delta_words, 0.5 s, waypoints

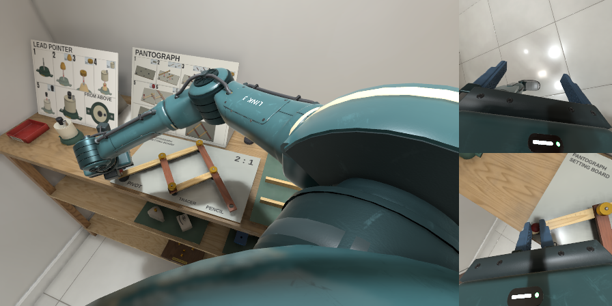R -344 519 433, -23 83 52, 91 0 40, 17. L -297 879 -157, -8 82 -56, -65 38 66, 110. Base. Head -48 46. Camera 1426, 0 72 69, 100 0 0

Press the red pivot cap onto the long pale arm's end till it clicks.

R left 1 down 20 near 1 tipaway 0 close 17 L right 0 B500500500
